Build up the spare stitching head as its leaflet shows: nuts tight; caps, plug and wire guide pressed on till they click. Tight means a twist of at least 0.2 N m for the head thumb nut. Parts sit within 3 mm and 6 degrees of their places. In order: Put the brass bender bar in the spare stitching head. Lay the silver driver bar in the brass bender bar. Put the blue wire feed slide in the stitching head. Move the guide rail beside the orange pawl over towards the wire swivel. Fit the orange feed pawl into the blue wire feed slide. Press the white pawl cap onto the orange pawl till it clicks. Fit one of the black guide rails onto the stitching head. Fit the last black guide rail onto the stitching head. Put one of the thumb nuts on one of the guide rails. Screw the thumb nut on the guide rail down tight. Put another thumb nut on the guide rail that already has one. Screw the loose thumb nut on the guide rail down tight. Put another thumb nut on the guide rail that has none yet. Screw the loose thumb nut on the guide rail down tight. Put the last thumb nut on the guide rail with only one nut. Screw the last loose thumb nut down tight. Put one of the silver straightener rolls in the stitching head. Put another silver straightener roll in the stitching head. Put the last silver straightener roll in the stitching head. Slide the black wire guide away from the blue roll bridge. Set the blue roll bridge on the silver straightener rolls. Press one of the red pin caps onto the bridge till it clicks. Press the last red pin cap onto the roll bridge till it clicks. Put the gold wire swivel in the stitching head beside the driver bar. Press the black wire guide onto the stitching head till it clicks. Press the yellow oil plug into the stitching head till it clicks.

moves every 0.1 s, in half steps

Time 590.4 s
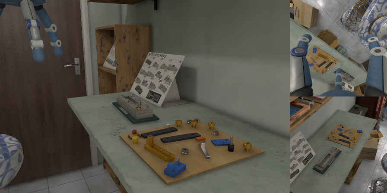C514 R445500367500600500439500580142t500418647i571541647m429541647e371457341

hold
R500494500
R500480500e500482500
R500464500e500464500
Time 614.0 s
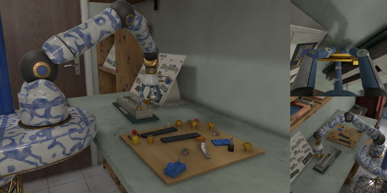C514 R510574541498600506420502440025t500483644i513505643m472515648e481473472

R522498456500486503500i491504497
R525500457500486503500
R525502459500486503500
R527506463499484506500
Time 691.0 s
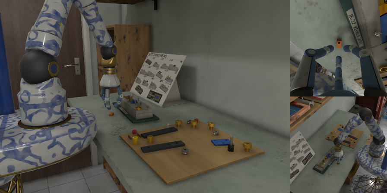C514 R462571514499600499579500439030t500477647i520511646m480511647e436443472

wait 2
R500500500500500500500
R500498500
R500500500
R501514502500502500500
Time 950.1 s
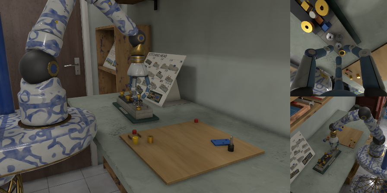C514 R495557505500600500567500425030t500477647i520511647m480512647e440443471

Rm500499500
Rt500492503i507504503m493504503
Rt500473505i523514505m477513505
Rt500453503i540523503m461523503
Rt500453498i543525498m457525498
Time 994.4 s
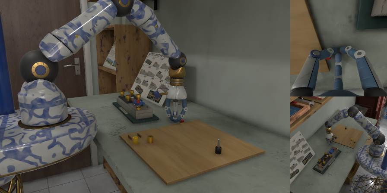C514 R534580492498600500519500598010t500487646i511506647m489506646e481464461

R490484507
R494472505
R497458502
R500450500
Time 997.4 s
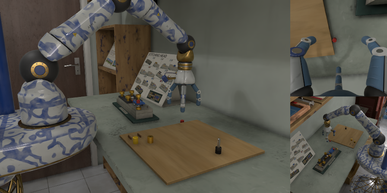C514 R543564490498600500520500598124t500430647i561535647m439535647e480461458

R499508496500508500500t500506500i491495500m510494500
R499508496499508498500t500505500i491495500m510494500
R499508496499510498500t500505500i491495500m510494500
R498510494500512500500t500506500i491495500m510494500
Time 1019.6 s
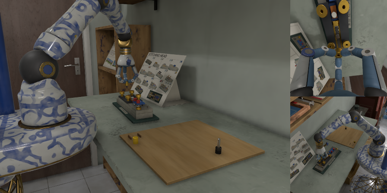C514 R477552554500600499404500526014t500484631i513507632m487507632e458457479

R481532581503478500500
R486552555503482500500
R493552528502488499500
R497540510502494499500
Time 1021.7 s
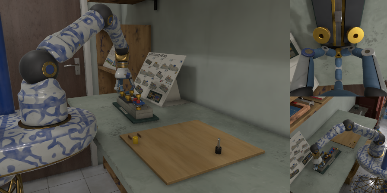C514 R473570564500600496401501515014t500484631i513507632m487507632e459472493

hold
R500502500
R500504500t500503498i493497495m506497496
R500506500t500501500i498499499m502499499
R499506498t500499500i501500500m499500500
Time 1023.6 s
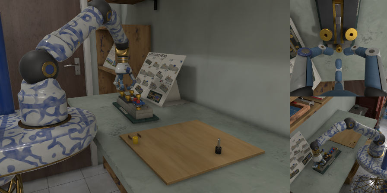C514 R474561562500600497402501518029t500477632i519511633m481511632e458469490

R531434445500518500500t500500501
R543456421500520500500
R550480409500522500500
R552496405500522500500
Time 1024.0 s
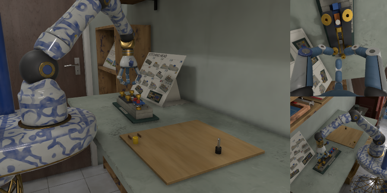C514 R483553546500600498405501533029t500477633i520512633m480511632e459457478

R552504405498524501500
R552506405497526500500
R553506406497526500500
R553506406500526500500
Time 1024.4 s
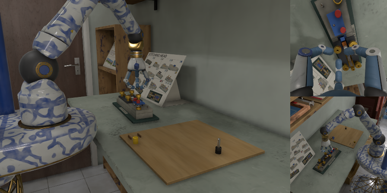C514 R494554525500600497413501550029t500477633i520512633m480511632e461450466

R553506404500528500500
R552506405500530500500
R553504406500530500500
R553504406498530501500
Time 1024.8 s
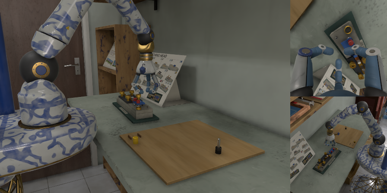C514 R506555505500600499426501567029t500477633i520512633m480511632e461446456

R552504405497530500500
R550506406500530500500
R552506405500530500500
R552506405499530498500
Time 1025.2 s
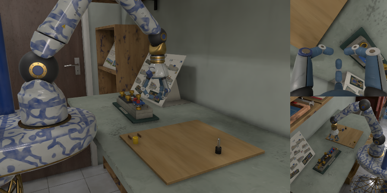C514 R517557485499600499443501582029t500477633i520512633m480511632e463444448

R553504406499530498500
R553504406500530500500
R553506406500530500500
R553506406499528498500
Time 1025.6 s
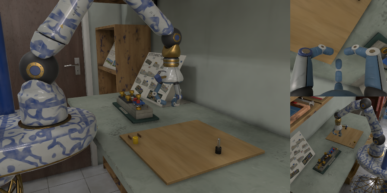C514 R528558465499600499463501593029t500477633i520512633m480511632e467445441

R551504408499528498500
R552504405500528500500
R552504405500526500500
R552506405499526498500
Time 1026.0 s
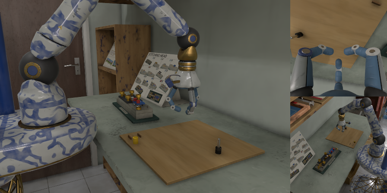C514 R539559445499600499482501598029t500477633i520512633m480511632e472448434

R551506408499526498500
R553506406500524500500
R553508406500522500500
R550512409499520498500
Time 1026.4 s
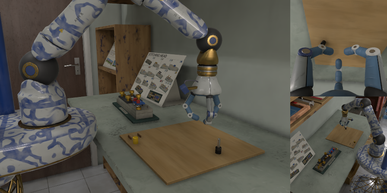C514 R550561425498600499499501600029t500477633i520512633m480511632e479455427

R543524421499518498500
R534534438499514498500
R519536466500508497500e524528492
R508532487500504497500
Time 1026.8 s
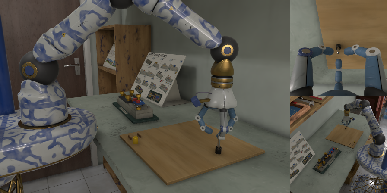C514 R556567414499600500508500600029t500477633i520512633m480511632e486462422

R502524499499502498500
R500514500
R498506501
hold
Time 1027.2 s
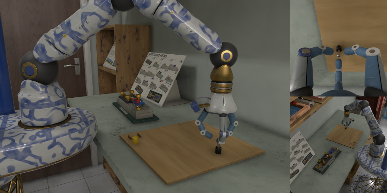C514 R556570413499600499508501600029t500477633i520512633m480511632e487464423

hold
hold
R504504502
R507508502503500500500
R508512504
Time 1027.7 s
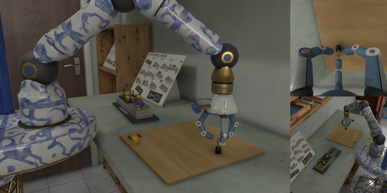C514 R557571414499600500508500600029t500477633i520512633m480511632e488465422

R505512504
R504518502
R501524502
R500524500
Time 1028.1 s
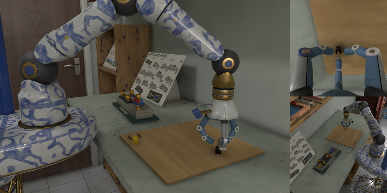C514 R558576414499600500508500600029t500477633i520512633m480511632e490467422

R500518500t500503500i498499500m502499500
R500512500t500505500i496497500m504498500
R500506500t500505500
Rt500504500i496497500m504497500
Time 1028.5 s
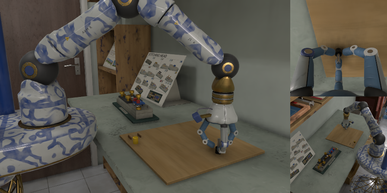C514 R558578414499600500508500600021t500482633i517509633m484510632e491469422

R500500500t500504500i496498500m504497500
Rt500504500i496498500m504497500
Rt500504500i495498500m504498500
Rt500499500i495498500m504498500
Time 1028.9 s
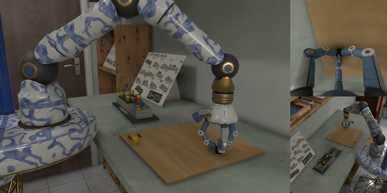C514 R558578414499600500508500600013t500486633i513508633m487507633e491469422

Rt500501498i497498498m503499498
Rt500503497i496497496m505497496
Rm504498496
Ri496498497
hold
R500498500m503498498
R500492500
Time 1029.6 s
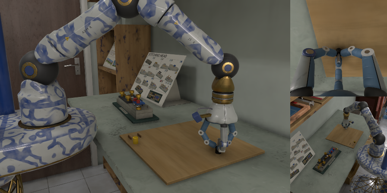C514 R558578415499600500508500600012t500486632i512507632m488507632e491469422

R497482502
R487474520500498500500i496497497m504497497
R475470541500494500500
R461472566500488500500t500504498i494496496m506496496
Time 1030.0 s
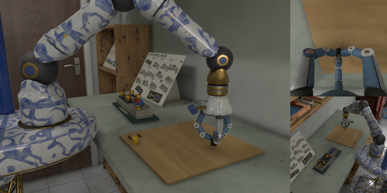C514 R554572420499600500505500600012t500486632i512507632m488507632e488464424

R450476584500482500500t500505497i494496495
R446480592500476500500i493496495m507496495
R446484595501474502500t500506496i492495494m508495494
R443484594500472503500
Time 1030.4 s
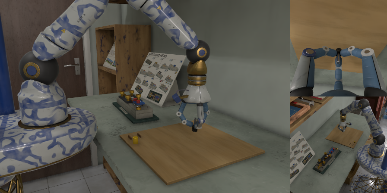C514 R543569440499600500488500599012t500486632i512507632m488507632e480455432

R443484594500470503500t500507496i491494493m509494493
R443484594501470502500
R444486593501470502500t500508495i490494492m510493492
R444484593501470502500
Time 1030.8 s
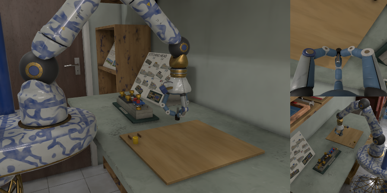C514 R531565460499600500466500594012t500486632i512507632m488507632e473449439

R446484595501470502500
R444484593500470500500
R444484593500472500500
R444484593501474502500
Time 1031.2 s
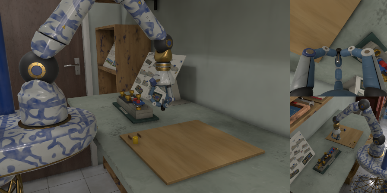C514 R519562480499600500447500585012t500486632i512507632m488506632e467446446

R447484594500476503500
R450488587501478502500
R454492576501482502500
R466494555500488500500
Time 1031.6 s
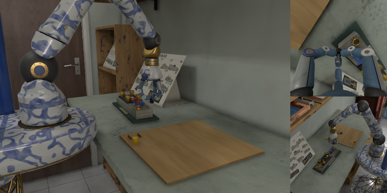C514 R508559498499600499435500576012t500486632i512507632m488506632e463446452

R479498535500494500500
R490502520
R494506509
hold
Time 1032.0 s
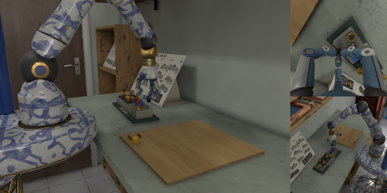C514 R506560502499600499434500575012t500486632i512507632m488506632e463446455

R500502500
hold
hold
R499502498499498498500
R496506498495498496500
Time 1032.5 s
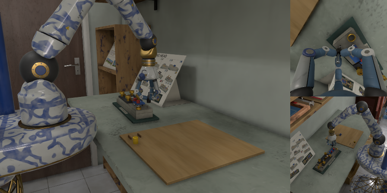C514 R506561501499600498433501574012t500486632i512507632m488506632e463446455

R494510499495498496500
R493510500495500496500
R496508498
R497508500
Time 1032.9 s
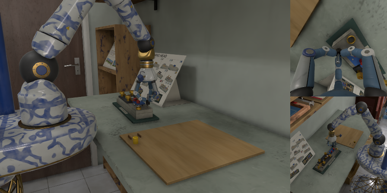C514 R505563501501600495433504574012t500486632i512507632m488506632e463447457

R500510500i490493492
R500510500
hold
R499508498
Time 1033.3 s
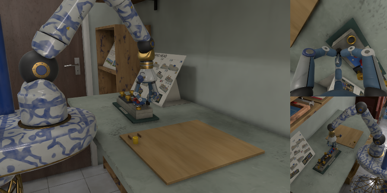C514 R505564501502600496433504574012t500485632i512507631m488506632e463447457

hold
hold
R499504498
R499500498i491492493
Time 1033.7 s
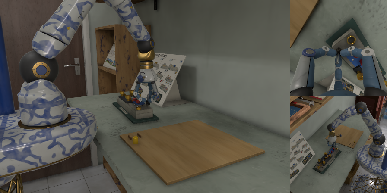C514 R505563501502600495433504574012t500485632i512507632m488506632e463447457

R499496498
R500492500
R500490500
R500492500
